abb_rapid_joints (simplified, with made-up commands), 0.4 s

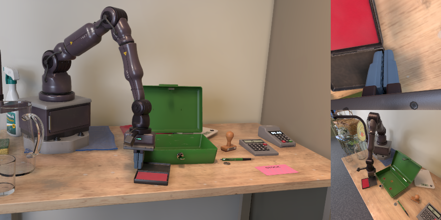R joints -8 53 -6 105 -1 20 63, 403 6 28, 5 -9 -99, -84 -54 0, 1. Camera 1131 -852 466, -58 78 -22, 80 60 5
MoveAbsJ [-8.3,52.7,-6.1,105.1,-1.1,19.6,62.8], v10, fine, tool0;
g_MoveTo 1.2;

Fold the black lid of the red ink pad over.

MoveAbsJ [10.5,55.4,8.0,96.0,3.2,35.6,49.0], v200, fine, tool0;
g_MoveTo 4.6;
